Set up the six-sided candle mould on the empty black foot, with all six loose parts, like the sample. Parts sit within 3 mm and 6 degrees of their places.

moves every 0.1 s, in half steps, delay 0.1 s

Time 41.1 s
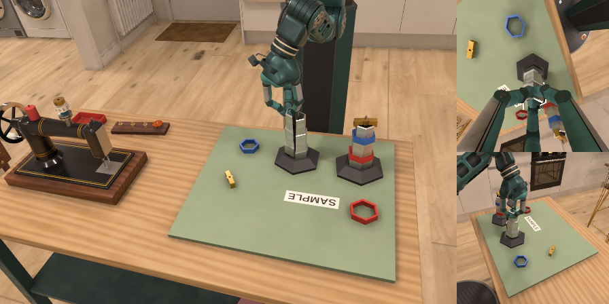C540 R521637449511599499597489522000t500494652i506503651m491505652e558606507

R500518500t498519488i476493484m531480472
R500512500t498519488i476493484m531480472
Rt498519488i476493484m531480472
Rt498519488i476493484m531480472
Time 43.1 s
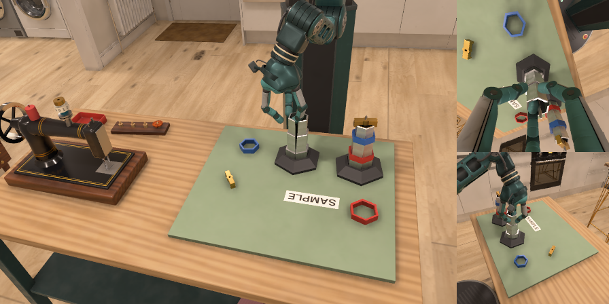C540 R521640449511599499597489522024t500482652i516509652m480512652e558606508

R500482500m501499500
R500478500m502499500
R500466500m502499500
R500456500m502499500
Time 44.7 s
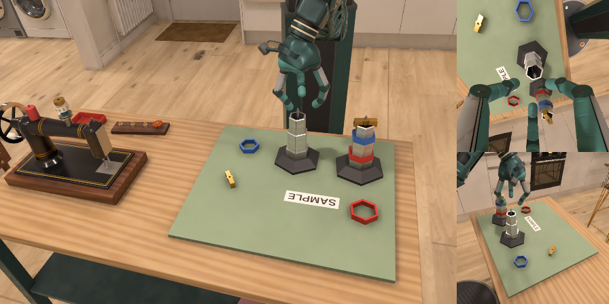C540 R533626438507600500589494544061t500460653i533519652m467519652e558604499

R564568397497472505500
R560574396497472503500
R556578397497472503500
R554578397497472505500
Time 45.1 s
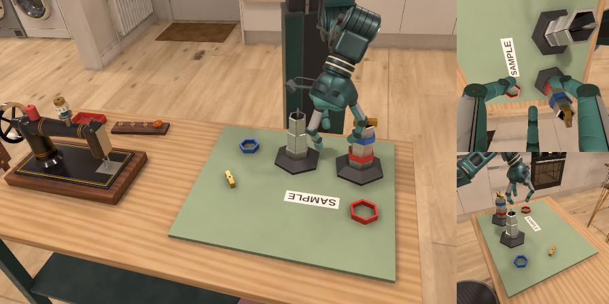C540 R545639419504600501580496560067t500458653i536521652m464521652e561602493

R551576402497472505500
R546572407497474503500
R537566428497480503500
R527558449497488503500
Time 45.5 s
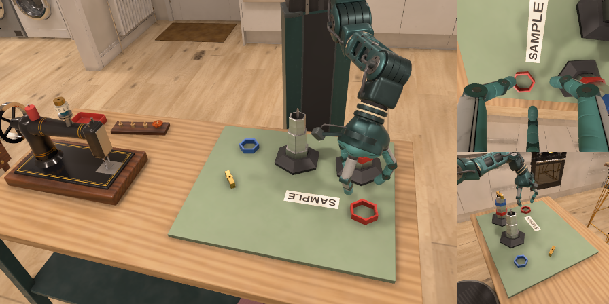C540 R556656397500600501565499576067t500458653i536521652m464521652e565595476

R514546472498494500500
R504530489
R498514499
hold
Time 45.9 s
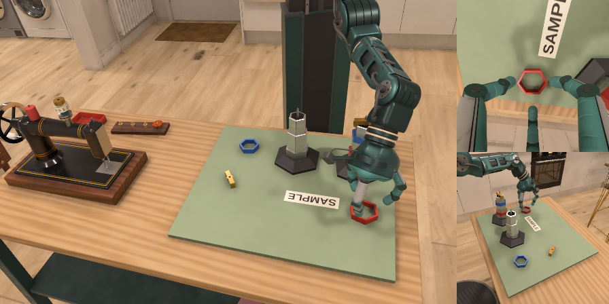C540 R558663394500600501563499577067t500458653i536521652m464521652e566592472

hold
hold
R500502500
hold
hold
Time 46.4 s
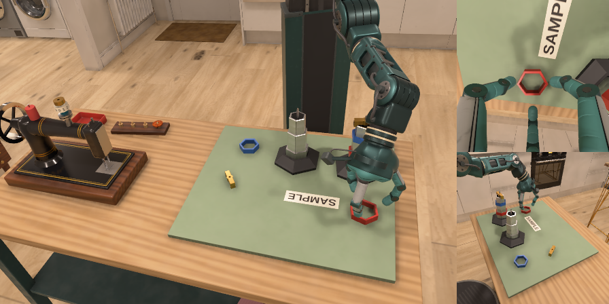C540 R558664394500600500563500577067t500458653i536521652m464521652e566592472

hold
R500506500
R498516500500498500500
R498526499
R498530499
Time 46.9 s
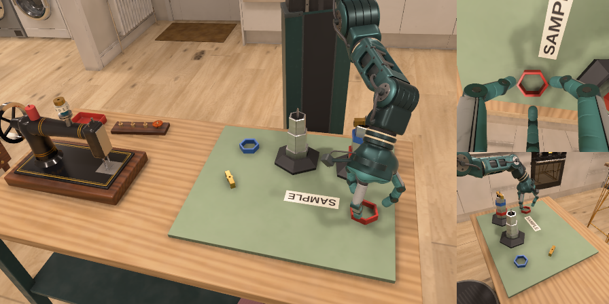C540 R558665394500600500563500578067t500458653i536521652m464521652e566592471

R500524498
R500518500
hold
R500502500498500500500
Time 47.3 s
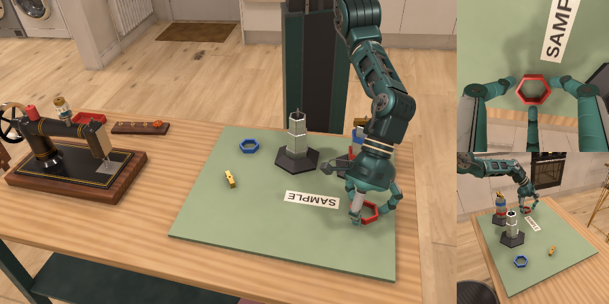C540 R557671394500600500563500578067t500458653i536521652m464521652e566590469

hold
hold
Rt500503500i498499500m502499500
Rt500505500i496498500m504498500
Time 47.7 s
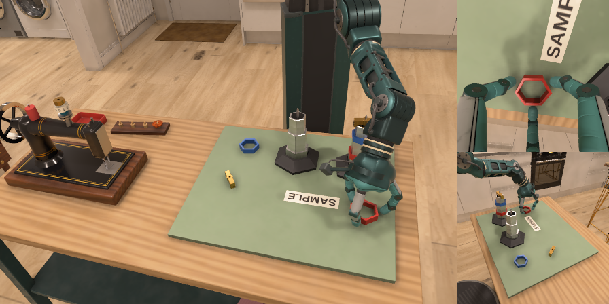C540 R557671393500600499563500578066t500459653i536521652m464521652e566590469

Rt500505500
Rt500505500i496498500m504498500
Rt500505500i496498500m504498500
Rt500505500i496498500m504498500
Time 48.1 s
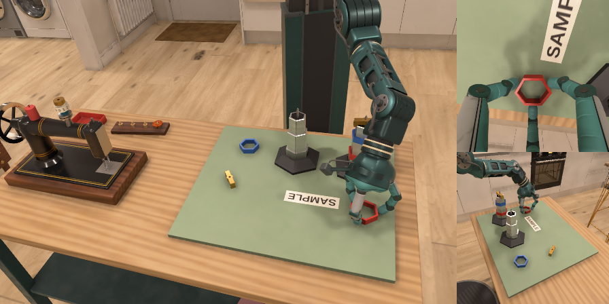C540 R557671394500600499563500578056t500465653i532518652m468518652e566590469

Rt500501500i501500500m501500500
Rt500509497i489494497m511494497
Rt500518493i478487491m522487491
Rt500525490i469482485m530483485
Ri471483485
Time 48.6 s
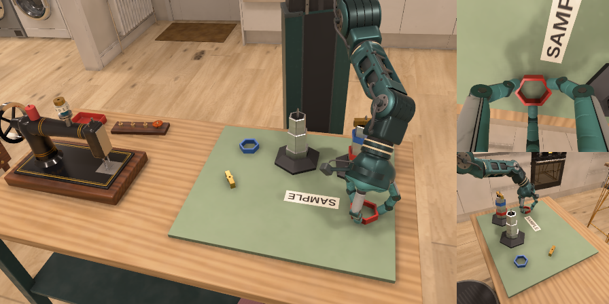C540 R557671394500600500563500578051t500467652i530517652m470517652e566590469

hold
hold
R500484502
R497466507
R485444524500502500500
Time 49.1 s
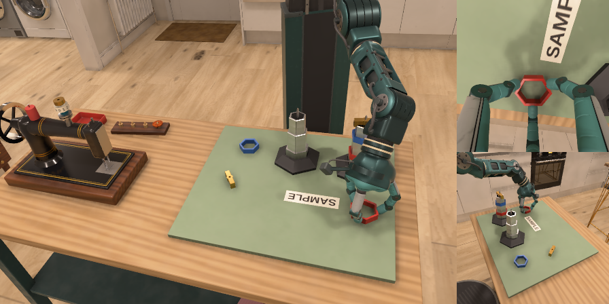C540 R557669394500600499563500578051t500467652i530517652m471517652e566592472

R472426546500506500500
R460414569500508500500
R452410585502508500500
R449408592502508501500
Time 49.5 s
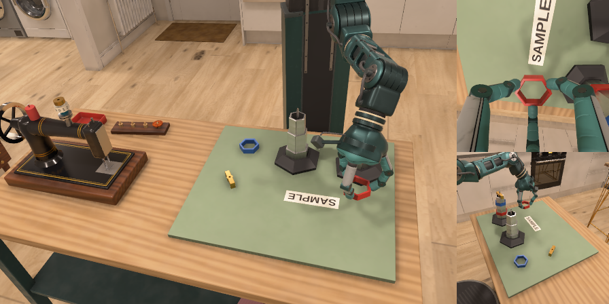C540 R551653404500600499566501575051t500467652i530517652m471517652e563600486

R447406592502508501500
R447406590502508500500
R447408590504508499500
R446422593504508499500
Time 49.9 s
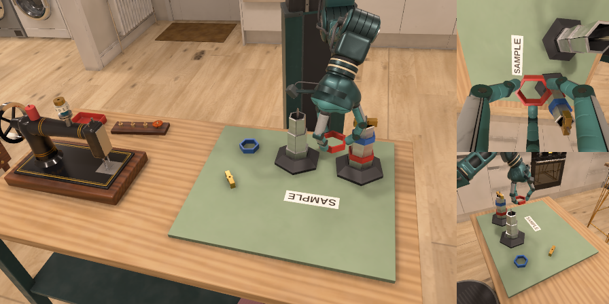C540 R542635421500600499570501572051t500467652i530517652m471517652e561603495

R444440595502510501500
R452472585502508501500
R461500571502506500500
R477516542502504500500
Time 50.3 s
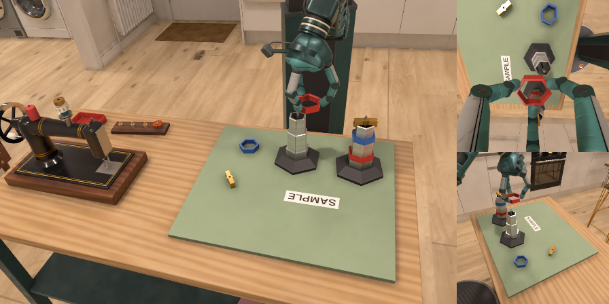C540 R531623440500600499574501567051t500467652i530517652m471517652e559605503

R490522517
R499516502
hold
R500500500
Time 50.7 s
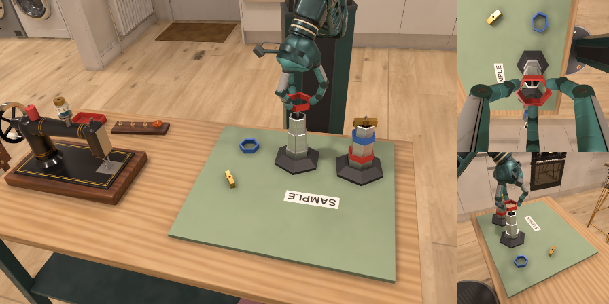C540 R528627446500600500575500566051t500467652i530517652m471517652e560606509

hold
hold
hold
R498514499
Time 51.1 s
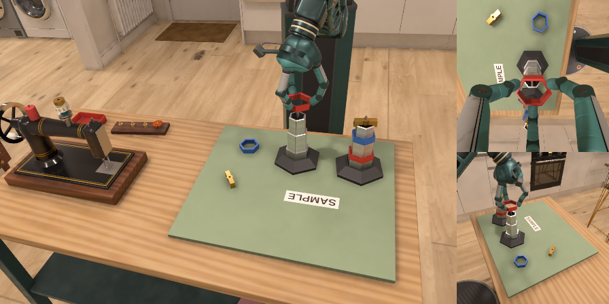C540 R528627446500600500575500566051t500467652i530517652m471517652e560606509

R495532497
R498550499500498500500
R498560500
R500562502
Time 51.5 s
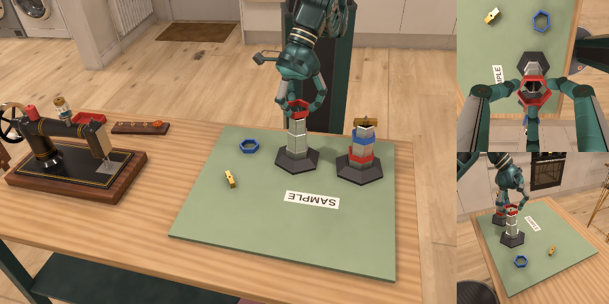C540 R527634446500600500574500567051t500467652i530517652m471517652e561607513

R500558502
R500548500500500502500
R500540500
R500542500
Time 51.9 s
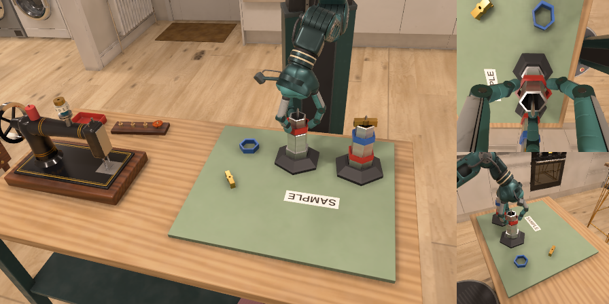C540 R527646446499600501574500567051t500467652i530517652m471517652e563607517

R500548500
R500544500
R500530500
R500514500
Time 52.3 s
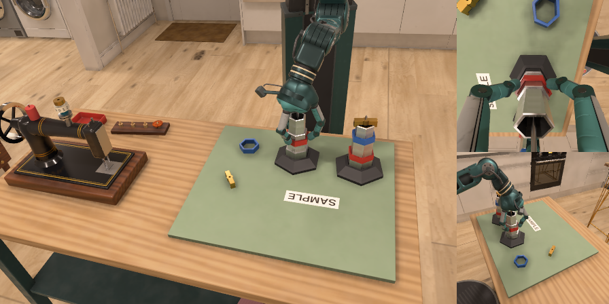C540 R527655446499600501574500567051t500467652i530517652m471517652e563607519

R500504500
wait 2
Rt500512496i485491494m516492494
Rt500499500i499500500m501500500
Ri501500500m499500500
Rt500499500i501501500m499501500
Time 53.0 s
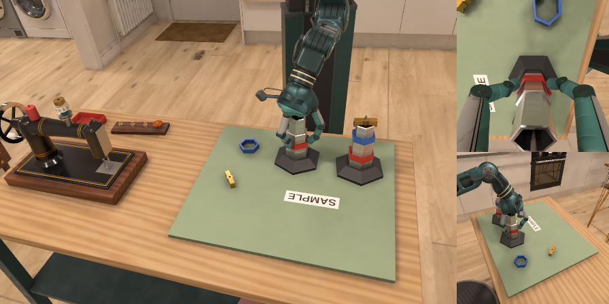C540 R527656446499600501574500567055t500465652i531518652m469518652e563607519

Rt500499500i501501500m499501500
Rt500498500i502501500m498501500
Rt500496500i503502500m497502500
Rt500496500i502501500m498501500
hold
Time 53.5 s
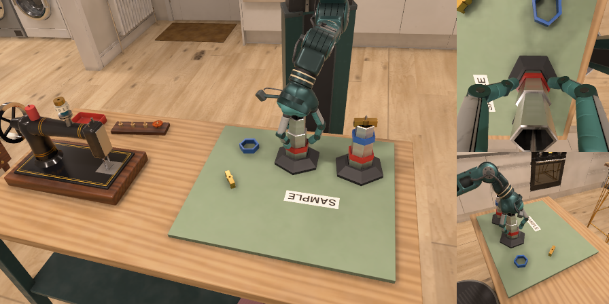C540 R527656446499600501574500567059t500463652i533519652m467519652e563607519

Rm499500500
Rt500499500
hold
Ri501500500
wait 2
R500486500
R500468500
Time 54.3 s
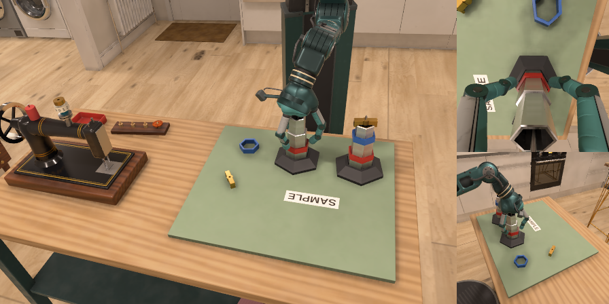C540 R527656446499600501574500567063t500460652i535520652m466520652e563607519

R500438498
R498414500
R497398503
R491398506500502498500
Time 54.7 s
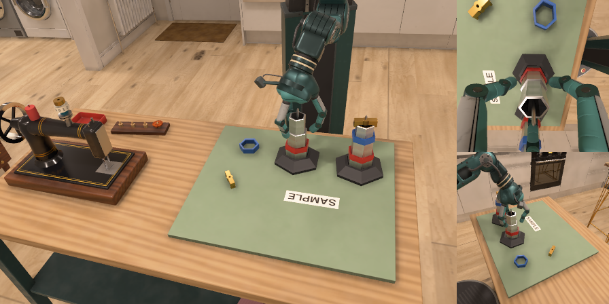C540 R527641446499600500574501567064t500460652i535520652m466520652e562607515

R468410522500510498500
R440436541501516498500
R419486550501520498500
R410538547501522498500
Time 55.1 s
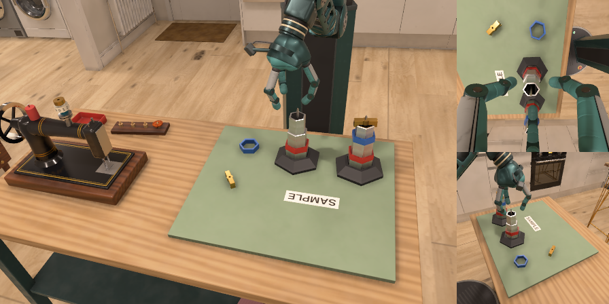C540 R518625452500600500580500561064t500460652i535520652m466520652e557606510

R417580542500524500500
R430604535500524502500
R445614527500522502500
R455610521500520502500
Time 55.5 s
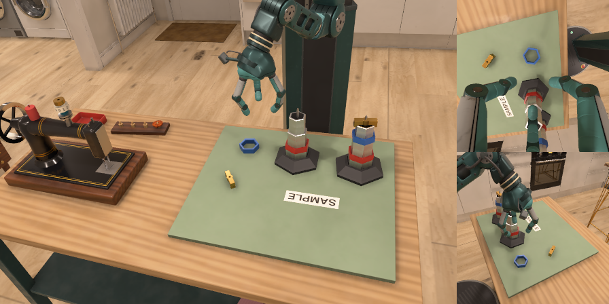C540 R502642460502600500589499546064t500460652i535520652m466520652e558607515

R470596513500516502500
R481578508500510502500
R491554504
R497532503
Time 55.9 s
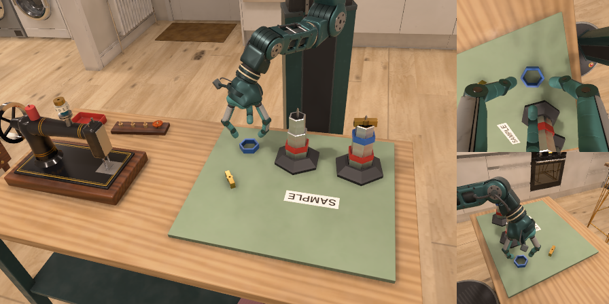C540 R496661463502600500593498537064t500460652i535520652m466520652e558607515

R502514500
R502504500
hold
R500500500
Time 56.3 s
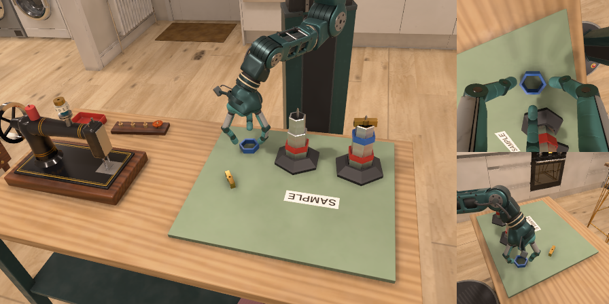C540 R496664463501600500593499537064t500460652i535520652m466520652e559607516

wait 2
R500508500500502502500
R500518500
R500526500
R500530500
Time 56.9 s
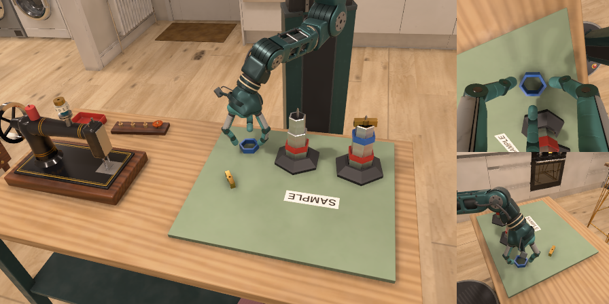C540 R496665463500600500593500536064t500460652i535520652m466520652e559607516

R500526498499500502500
R500518498
hold
R500502500
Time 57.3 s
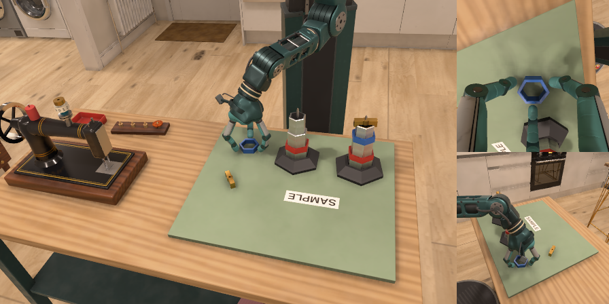C540 R495671463499600500593501536064t500460652i535520652m466520652e559607516

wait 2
Rt500505500i496498500m504498500
hold
Rt500505500i496498500m504498500
Rt500505500i496498500m504498500
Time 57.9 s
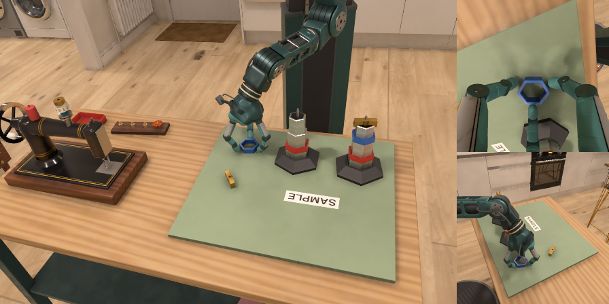C540 R495671463499600500593501536056t500464652i532518652m468518652e559607516

Rt500505500i496498500m504498500
Rt500505500i496498500m504498500
Rt500505500i496498500m504498500
Rt500501500i499500500m501500500
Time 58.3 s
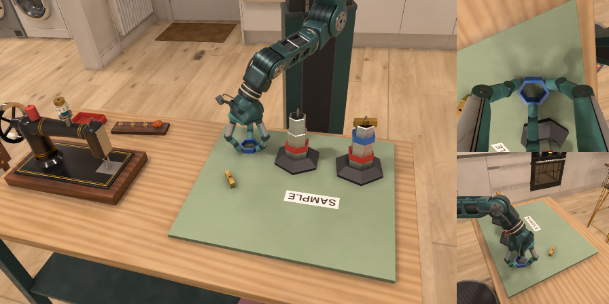C540 R495671463499600500593501536048t500469653i529517653m472516653e559607516

Rt500509497i489494496m511494496
Rt500518493i478487490m522487490
Rt500524489i470483484m530483484
hold
hold
Rm528484485
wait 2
R500484500
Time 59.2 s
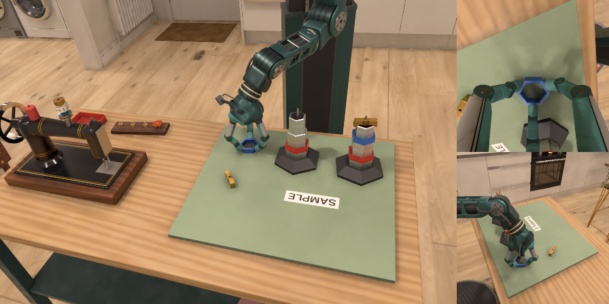C540 R496671463499600500593501536044t500471652i527516652m474515652e559607516

R502464500500498500500
R509434494500494498500
R517406486500490498500
R530386479500484500500
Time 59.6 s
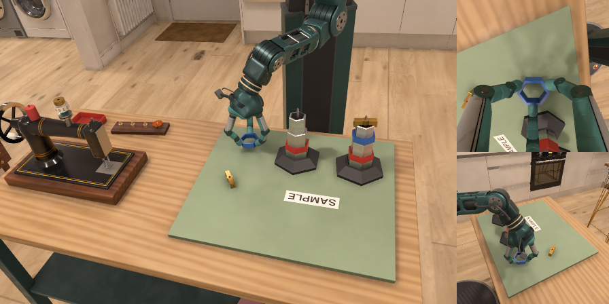C540 R497661462500600500592500539044t500471652i527516652m474515652e559607516

R545378471502480500500
R558376466501476498500
R568384464500476498500
R579404461500476498500
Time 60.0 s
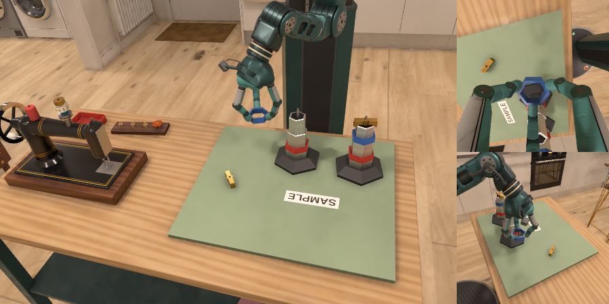C540 R507635456499600500585501552044t500471652i527516652m474515652e558607512

R587428457501478498500
R583464460501482498500
R567496468501486498500
R541518480
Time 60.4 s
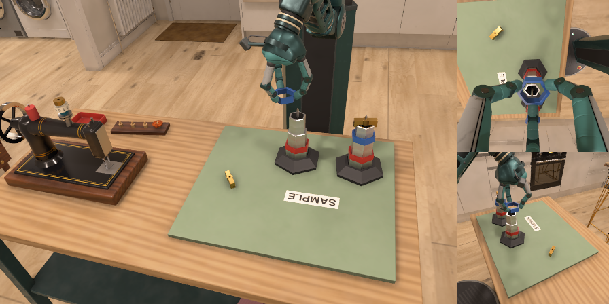C540 R524623448500600500577500564044t500471652i527516652m474515652e558606507

R517522492500496498500
R504516499
hold
hold
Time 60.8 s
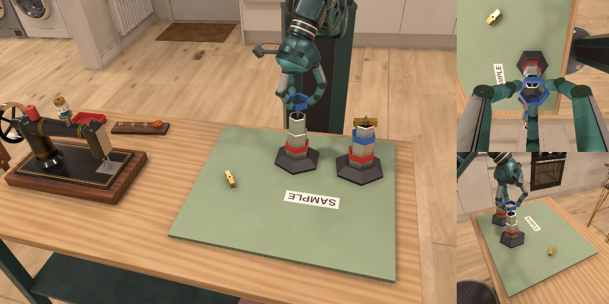C540 R527627447501600500575500566044t500471652i527516652m474515652e560606509

hold
hold
R500512498
R499524496499502502500
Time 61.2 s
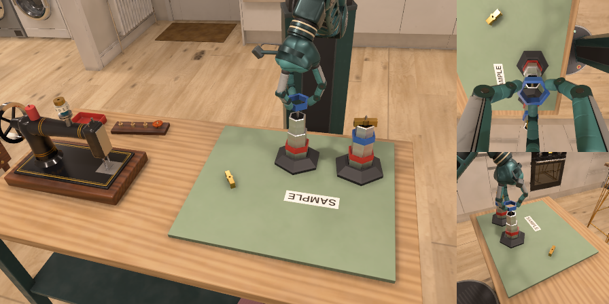C540 R527627446501600500575500566044t500471652i527516652m474515652e560606509

R500534498
R502538500
R502540500
R500538500
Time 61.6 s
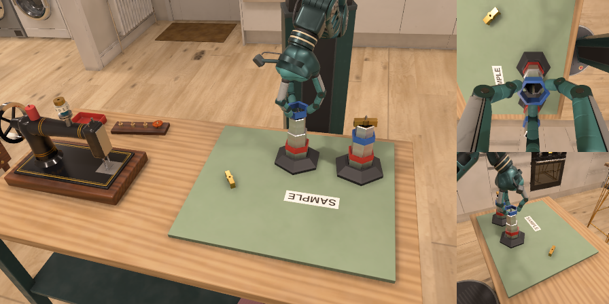C540 R527635446500600500575501566044t500471652i527516652m474515652e561607513

R500542500
R500548500
R500540500
R500526500
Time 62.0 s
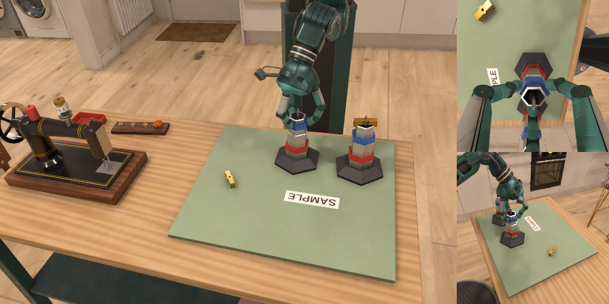C540 R527644446500600500575500566044t500471652i527516652m474515652e562607517

R500512500
hold
hold
Rt500512496i485491494m515492494
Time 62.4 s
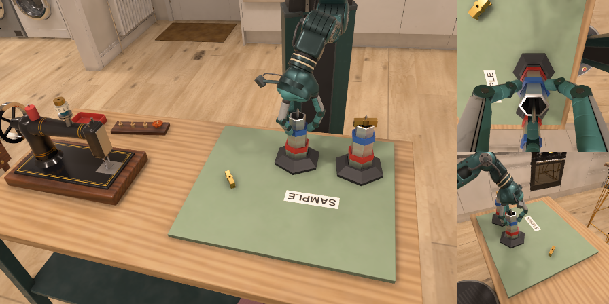C540 R527646446500600499575501566048t500469652i529517652m472516652e563607517

Rt500499500i499500500m501500500
Ri501500500m499500500
Rt500499500i501501500m499501500
Rt500499500i501501500m499501500
Rt500498500i502501500m498501500
Rt500497500i502501500m498501500
hold
Rt500498500
Rt500498500m499501500
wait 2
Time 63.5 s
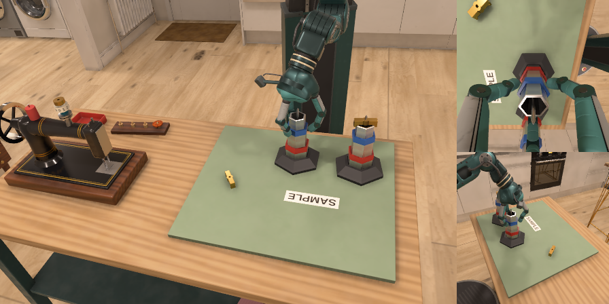C540 R527646446500600499575501566055t500464652i531518652m469518652e563607517

hold
R500484500t500502500i498499500m502499500
R500466500t500508500i496498500m504498500
R498442499t500504500
R492426494500504500500t500504500i496498500m504498500
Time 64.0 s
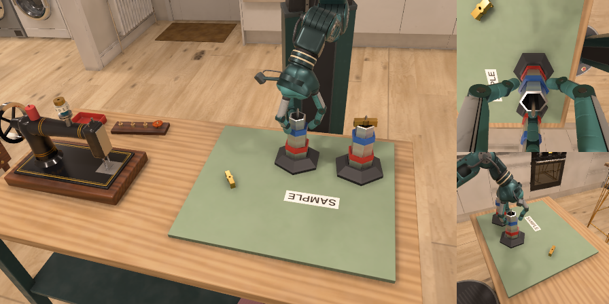C540 R527641446500600499575501566049t500469652i529517652m471517652e562607515

R468440479502522500500t500504500i496498500m504498500
R438470463501540498500i496498500m504498500
R410512457501554498500t500501500i499500500m501499500
R394546459500560500500t500506498i492495497m508495497
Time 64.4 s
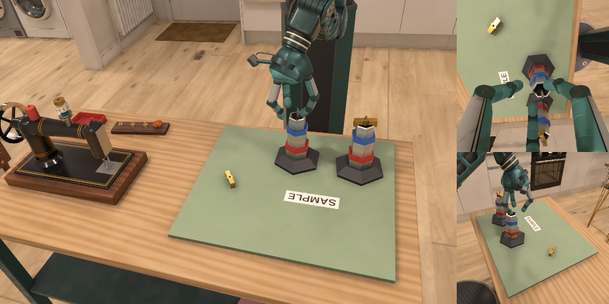C540 R518631441500600499587500549039t500473652i525514652m475514652e555604501

R390570460500562502500t500501500i499499500m502499500
R396578460500560502500t500504499i495497499m505497499
R407576462500556502500t500508497i490494496m510494496
R420570463499552502500t500498501i502501501m498501501
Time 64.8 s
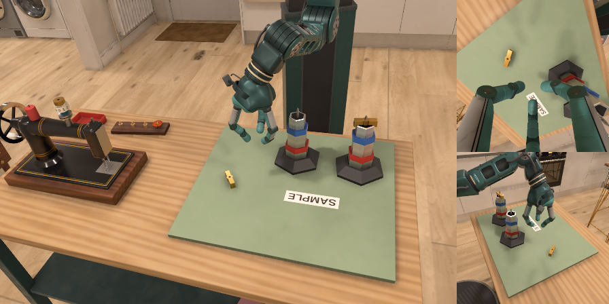C540 R496646432501600501600499507031t500476651i521512651m480512651e544598488

R434564470499544502500
R448560477499534502500i507504503
R468548485500520502500
R487534495500508502500
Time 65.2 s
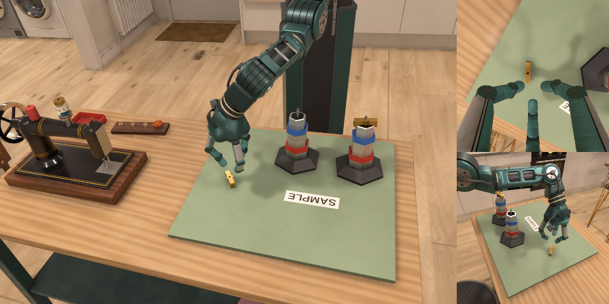C540 R483659426501600500598499478035t500474652i522513652m478513652e535588476

R498520500
hold
R502500500498500500500
hold
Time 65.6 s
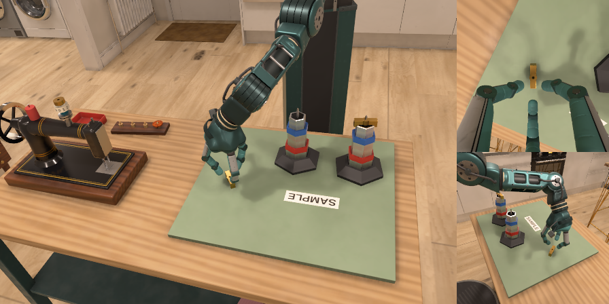C540 R482663426500600500597500476036t500474652i523513652m477513652e534587475

hold
R500510500
R502520500
R502528500
